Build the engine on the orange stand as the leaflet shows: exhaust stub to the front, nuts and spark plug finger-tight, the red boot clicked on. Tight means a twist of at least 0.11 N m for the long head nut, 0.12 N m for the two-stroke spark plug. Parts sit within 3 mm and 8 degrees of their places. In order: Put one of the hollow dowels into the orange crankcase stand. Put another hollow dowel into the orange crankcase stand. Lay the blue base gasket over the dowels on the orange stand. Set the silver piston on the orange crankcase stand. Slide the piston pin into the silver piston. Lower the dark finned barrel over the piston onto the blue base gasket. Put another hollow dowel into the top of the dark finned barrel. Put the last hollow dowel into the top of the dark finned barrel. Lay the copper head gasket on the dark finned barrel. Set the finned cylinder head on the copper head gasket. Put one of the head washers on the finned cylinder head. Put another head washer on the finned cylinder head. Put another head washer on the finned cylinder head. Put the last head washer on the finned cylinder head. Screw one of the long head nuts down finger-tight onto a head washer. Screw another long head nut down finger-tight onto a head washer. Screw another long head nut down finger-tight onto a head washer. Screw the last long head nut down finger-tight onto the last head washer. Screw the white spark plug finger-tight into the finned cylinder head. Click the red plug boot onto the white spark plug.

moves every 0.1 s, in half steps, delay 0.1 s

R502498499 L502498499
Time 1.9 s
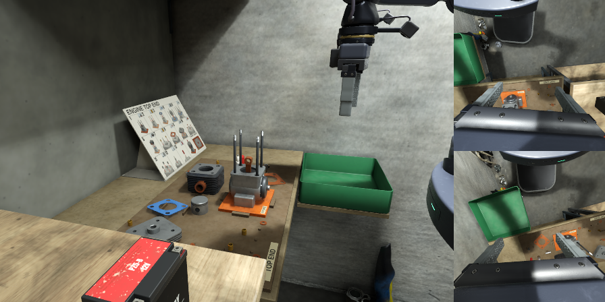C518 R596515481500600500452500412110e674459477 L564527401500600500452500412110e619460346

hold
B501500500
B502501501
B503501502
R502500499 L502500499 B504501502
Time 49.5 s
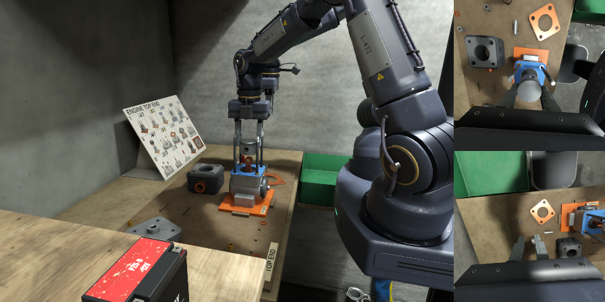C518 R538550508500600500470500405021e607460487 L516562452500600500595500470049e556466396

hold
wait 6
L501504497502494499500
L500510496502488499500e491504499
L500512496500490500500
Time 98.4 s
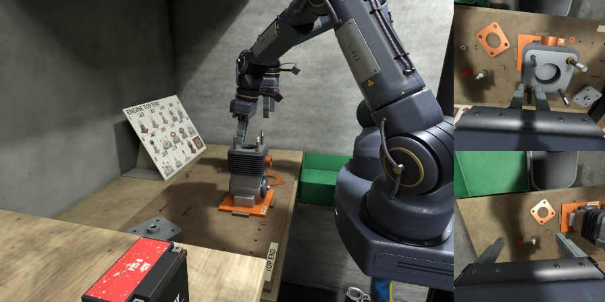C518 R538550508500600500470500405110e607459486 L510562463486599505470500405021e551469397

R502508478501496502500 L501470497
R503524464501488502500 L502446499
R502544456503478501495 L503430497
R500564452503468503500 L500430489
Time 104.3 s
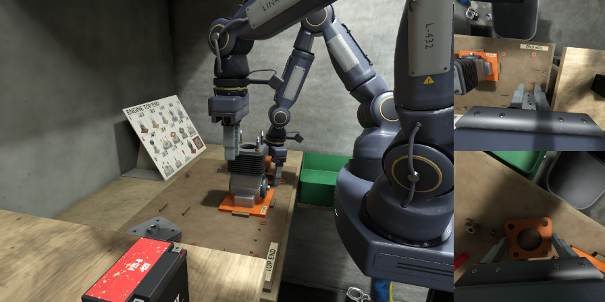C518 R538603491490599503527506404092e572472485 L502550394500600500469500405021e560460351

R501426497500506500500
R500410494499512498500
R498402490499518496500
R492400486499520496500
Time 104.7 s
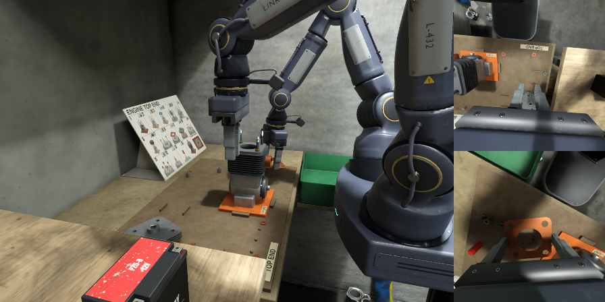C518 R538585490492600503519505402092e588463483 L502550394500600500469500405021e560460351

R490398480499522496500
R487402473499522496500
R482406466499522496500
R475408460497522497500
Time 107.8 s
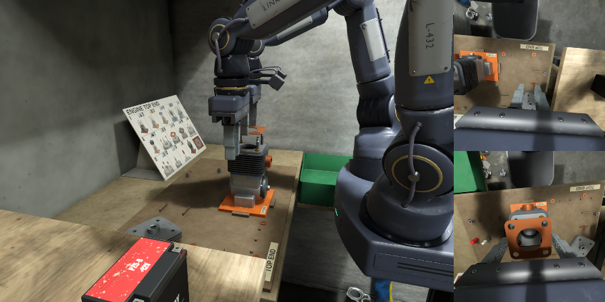C518 R515551452500600500470500405092e586460466 L502550394500600500469500405021e560459351

R502534499
R502534499
R503528501
R504522500
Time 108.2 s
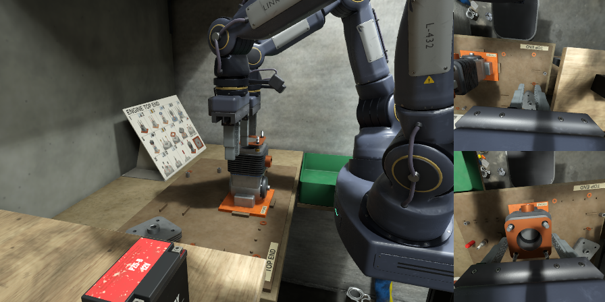C518 R515559452500600500470500405092e583461465 L502550394500600500469500405021e560459351

R503516501
R502512499
R502506499
hold
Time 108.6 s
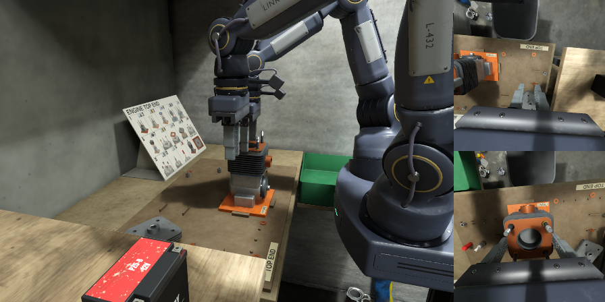C518 R515563452500600500470500405092e581462465 L502550394500600500469500405021e560459351

hold
R503500501499500498510
hold
hold
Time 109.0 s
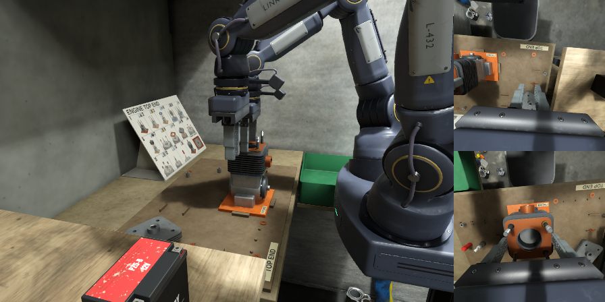C518 R516563452501600499470499405092e581462465 L502550394500600500469500405021e560459351

hold
hold
hold
R502486499 L490500502
R503472503 L473502507498502501503
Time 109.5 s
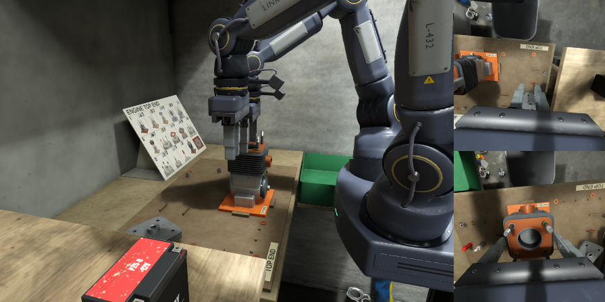C518 R516563452501600499470500405102e581462465 L502550394500600500469500405021e560459351

R510458520 L449508512498506501500
R519450542 L425516517500514500536
R529456566 L412528518500520500500
R537468586 L405538521501524502540
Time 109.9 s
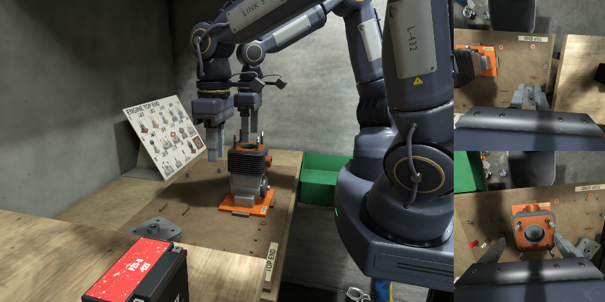C518 R517555457501600499470500405102e586460468 L491552396500600500464500407021e552462358

R542480593 L407546520501524502540
R543488595501500502500 L412554518501524502540
R543492595 L419566518501526502540
R543496597 L424574515501526502536
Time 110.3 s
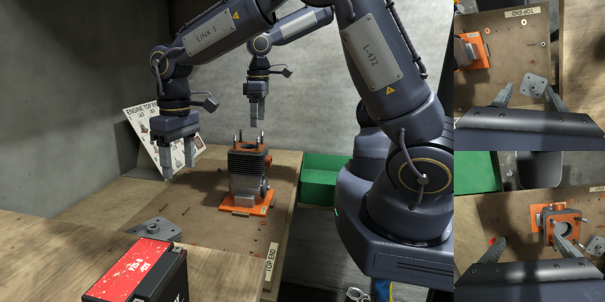C518 R526550479500600499470499405102e600459479 L468564400500600500446500416082e530474369

R543500597 L436586513501526502500
R541500591 L450590509501524502500
R535500576 L470582506501516502500
R531500565 L486572502501508502500
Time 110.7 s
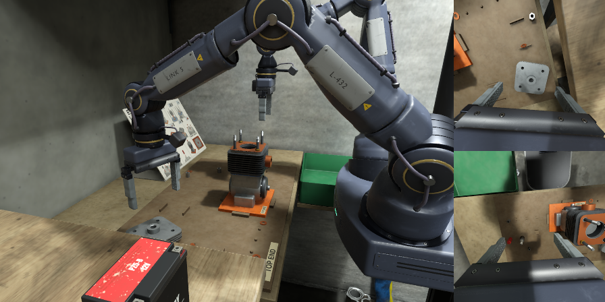C518 R535550500500600499470499405102e606459484 L455583403501600500432500427110e517489374

R522498543 L496550500501504502500
R512498525 L500532500
R506500510 L502512499
R503500503
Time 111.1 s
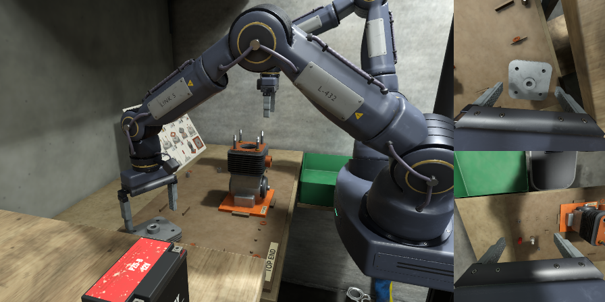C518 R538550508500600499470499405102e607459485 L454592403500600500430500429110e514492375

hold
hold
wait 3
R501498497
hold
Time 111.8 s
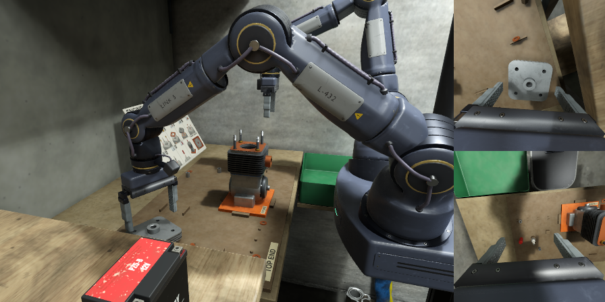C518 R538550508500600500470500405102e607459486 L454593403500600500430500429110e514492375

hold
hold
L502508499
L502522499
L502536499
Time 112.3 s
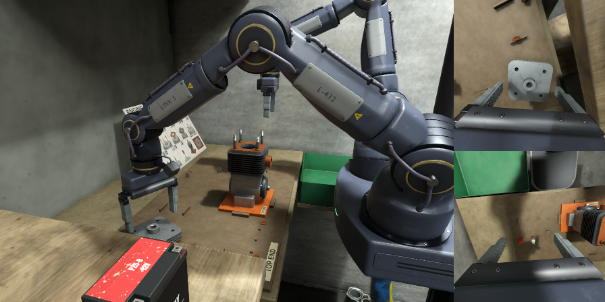C518 R538550508500600500470500405102e607459485 L454594403500600500430500429110e514493375

L500542500
L500540500
L502532499
L502522499
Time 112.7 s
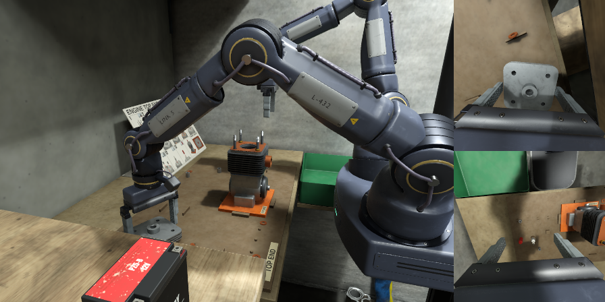C518 R538550508500600500470500405102e607459485 L454604404500600500430500429110e511498376

L502512499
hold
L502500499
L502498499500500500484
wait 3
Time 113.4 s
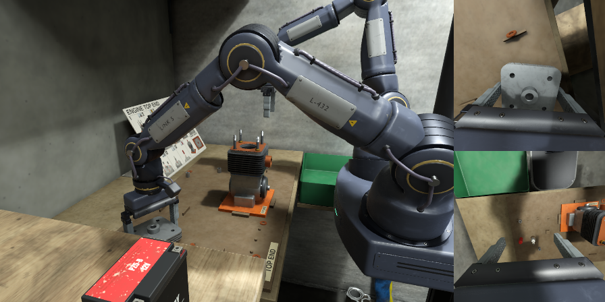C518 R538550508500600500470500405102e607459485 L454605403500600500430500429110e510499376

hold
hold
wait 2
L502486499
L502468499
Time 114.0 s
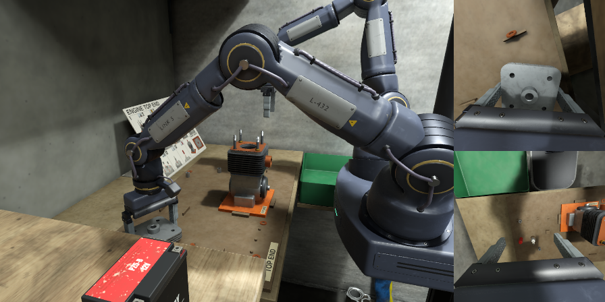C518 R538550508500600500470500405102e607459485 L454605403500600500430500429106e511499376

L500436500
L503408503
L513394510501496502500
L526390517500492500500
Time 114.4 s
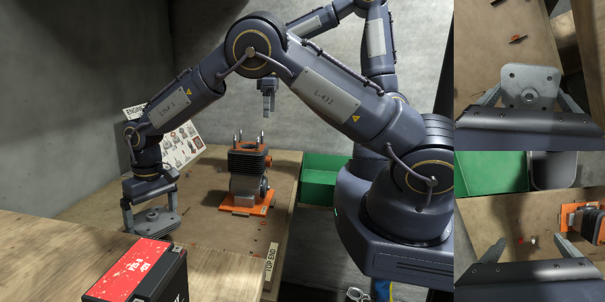C518 R538550508500600500470500405102e607459485 L454591404500600500430500429106e516490375

L540396529500488500500
L550404538500484500500
L562412546500482500500
L568418552500482500500
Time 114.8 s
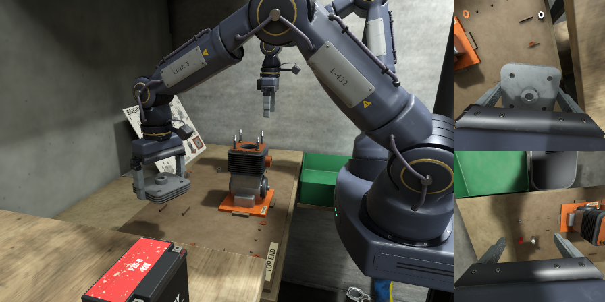C518 R538550508500600500470500405102e607459485 L462573410500600500436500423106e524481375

L572428555500484500500
L574434554500484500500
L577438557500482500500
L580440560500482500500
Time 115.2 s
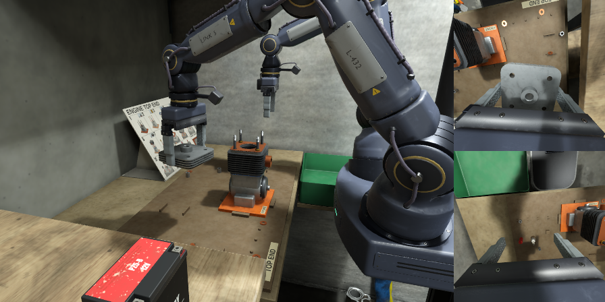C518 R538550508500600500470500405102e607459485 L476558421499600500447499415106e536471377

L581446562502484499500
L582450564502484499500
L584456565499482498500
L584464563500484500500
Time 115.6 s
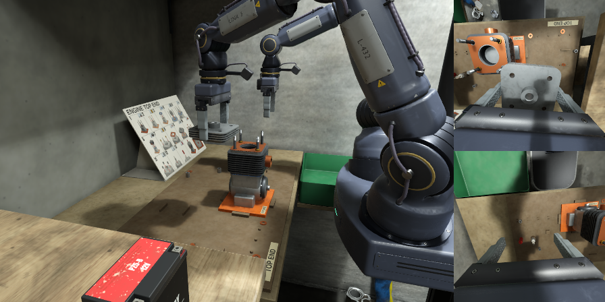C518 R538550508500600500470500405102e607459485 L494547435500600500459500409106e546466380

L581474562500486500500
L576482556500490500500
L555502540502494499500
L538518526502498499500
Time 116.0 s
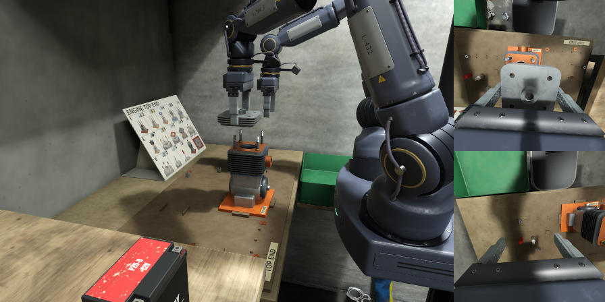C518 R538550508500600500470499405102e607459485 L511542449500600499469499405106e553464385

L516524508
L504520500
L500510496
hold
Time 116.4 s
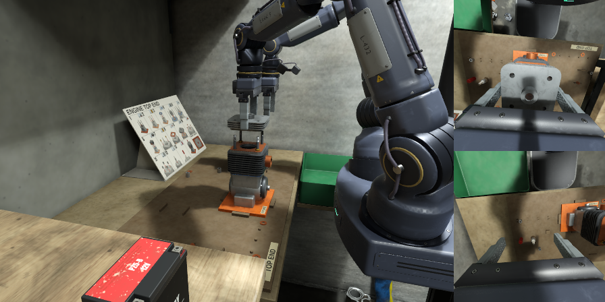C518 R538550508500600499470499405102e607459485 L516547453500600500470500405106e553464388

hold
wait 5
L500494496
hold
hold
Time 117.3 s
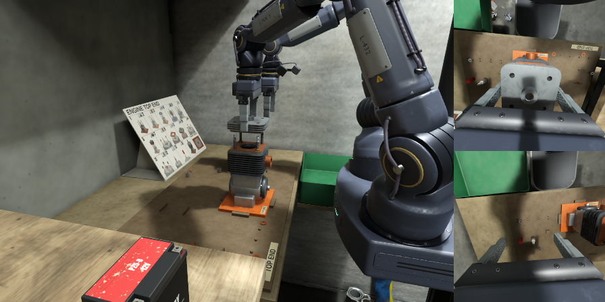C518 R538550508500600499470499405102e607459485 L516547453500600500470500405106e553464388

hold
L504502499
L504508499
L503512497
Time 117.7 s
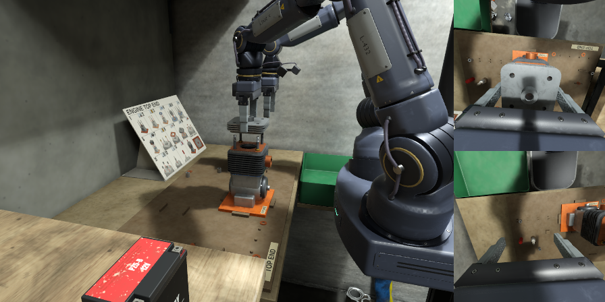C518 R538550508500600499470499405102e607459485 L516549452500600500470500405106e553465388

L501510497
L501506497
L501500497
hold
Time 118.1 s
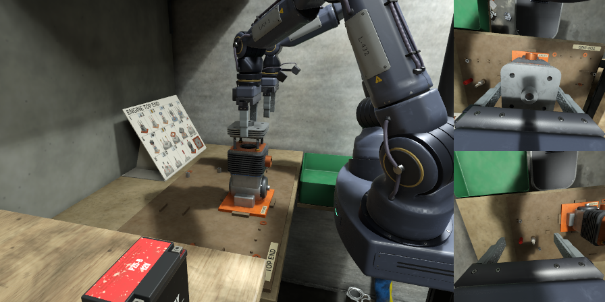C518 R538550508500600499470499405102e607459485 L516551452500600500470500405106e553465389

hold
L504508499
L504520499
L501526497
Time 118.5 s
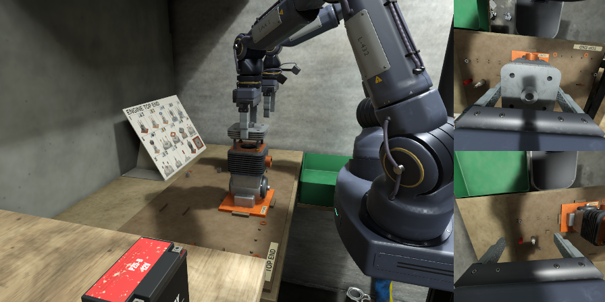C518 R538550508500600500470499405102e607459485 L516553452500600500470500405106e552465389

L501526497
L501522497
L501514497
L500506496
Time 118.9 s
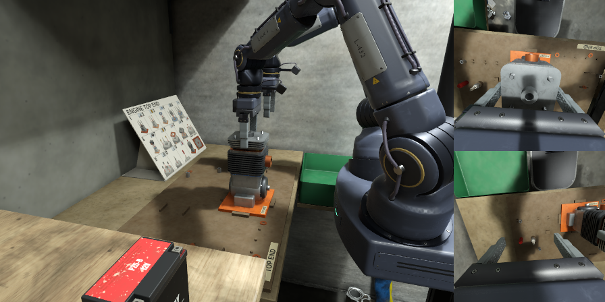C518 R538550508500600499470499405102e607459485 L516560453500600500470500405106e551466391

L501502497
L501500497
hold
hold
R501498497 L501504497500500500510
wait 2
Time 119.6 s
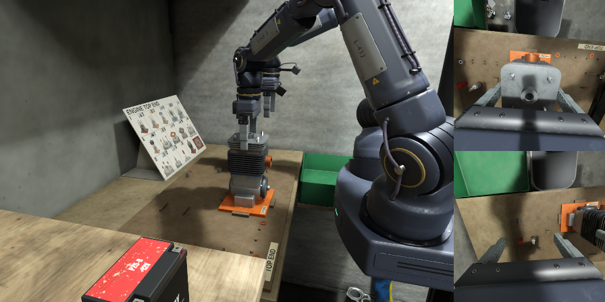C518 R539550508500600500470499405102e607459485 L516560452500600500470500405106e551467391

hold
hold
hold
hold
hold
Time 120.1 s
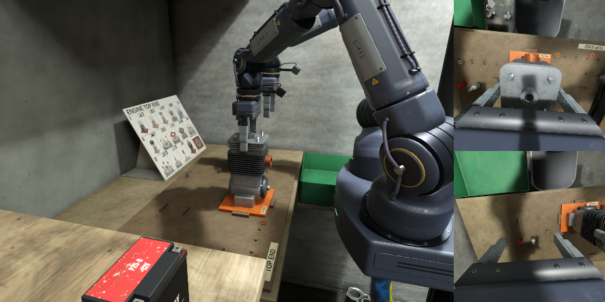C518 R538550508500600500470499405102e607459485 L516561452500600500470500405110e551467392

L503486497
L501470497
L502450499
L503432497
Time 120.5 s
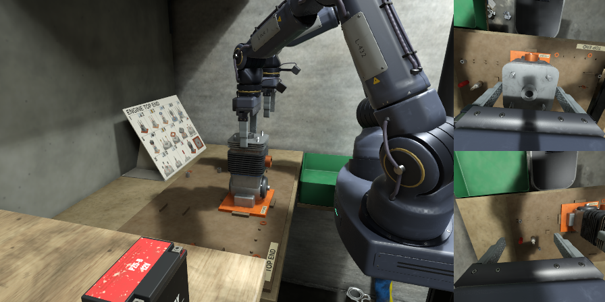C518 R538550508500600499470499405102e607459485 L516557452500600500470500405110e551466391

L505424491
L507426480500504500497
L514440454500514500500
L518462428500522500471
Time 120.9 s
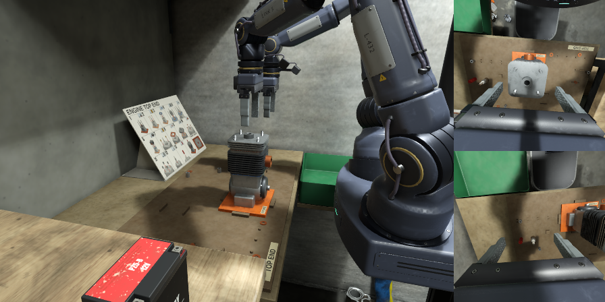C518 R538550508500600499470499405102e607459485 L517542449500600500467500406110e554463385

L523498413500528500500
L525530412498534501463
L521560423498536501500
L516580438500536500464
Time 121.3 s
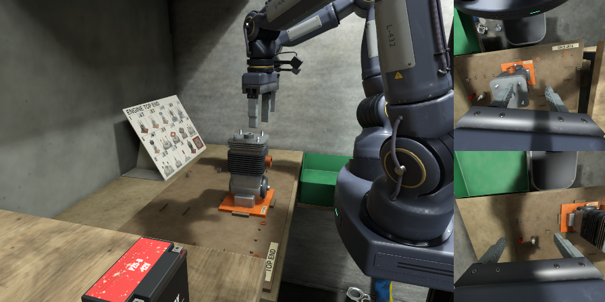C518 R538550508500600499470499405102e607459485 L521543432499600500447500415060e559459369

L514592454500534500500
L511596463500536500486
L509598475500536500500e475510529
L507602480500534500500
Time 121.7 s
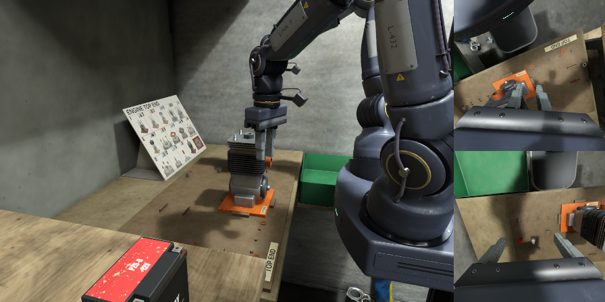C518 R538550508500600500470499405102e607459485 L524564423500600500426500433028e556460366

L506600487500532500500
L503598490500530500500
L501584493500520500500
L503566497500510500500
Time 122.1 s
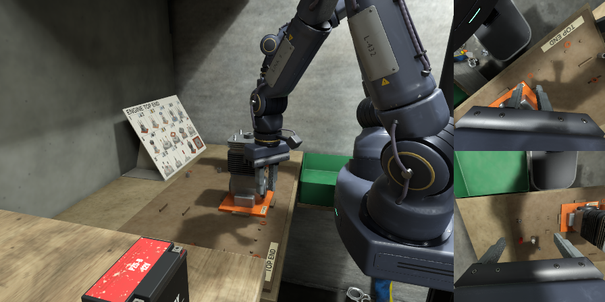C518 R538550508500600500470500405102e607459485 L524586420500600500412500452028e547464376

L503544497
L501526497
L501510497
hold
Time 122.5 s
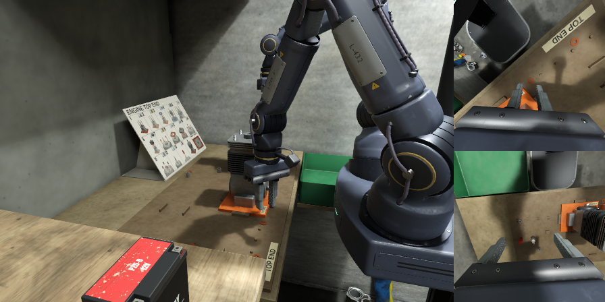C518 R538550508500600500470499405102e607459485 L525595420500600500411500454028e542469383

hold
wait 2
L500508500
L498520501
L496534500
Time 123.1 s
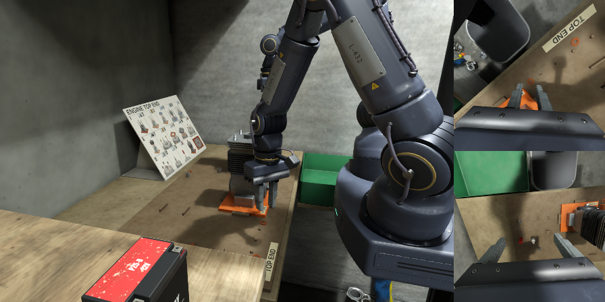C518 R538550508500600500470499405102e607459485 L525595420500600500411500454028e541469384

L496542500
L499542498
L502532499501500502500
L502522499
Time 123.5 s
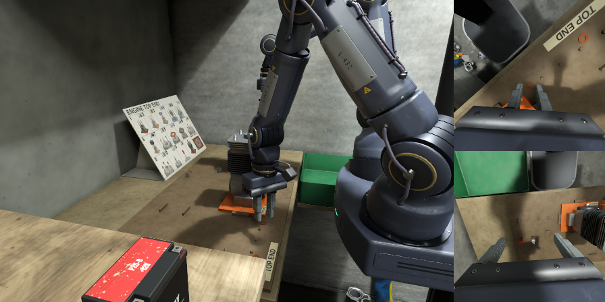C518 R538550508500600500470500405102e607459485 L524605420500600500411500454028e537475392

L502512499
L501504497
L501502497500500500497
hold
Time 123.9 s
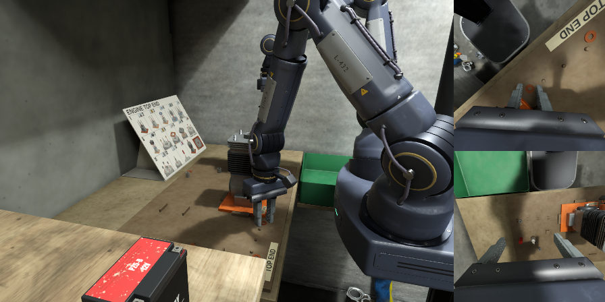C518 R538550508500600500470499405102e607459485 L524607420500600500411500454028e536476393

hold
hold
hold
L501502497500500500497
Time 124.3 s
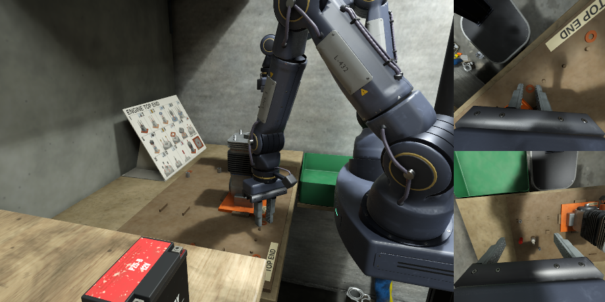C518 R538550508500600500470499405102e607459485 L524607420500600500411500454025e536476393

hold
L501502497500500500497
hold
L502502499501500502497
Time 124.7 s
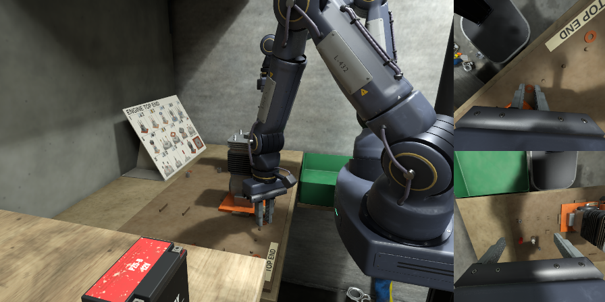C518 R538550508500600500470499405102e607459485 L524607420500600500411500454019e536476393

hold
hold
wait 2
L502490499500500500497
L501476497
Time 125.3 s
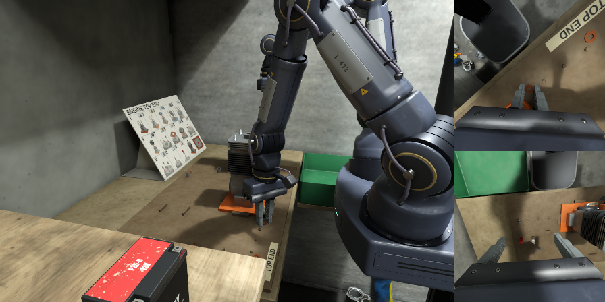C518 R538550508500600500470499405102e607459485 L524607420500600500411500454019e536476393

L501452497
L502434499
L502420499
L502416499
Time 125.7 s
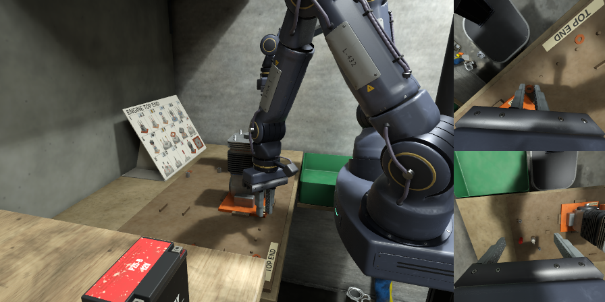C518 R538550508500600499470499405102e607459485 L524598420499600500411500454018e540470386

L500408500
L501404502
L501400508
L500398515
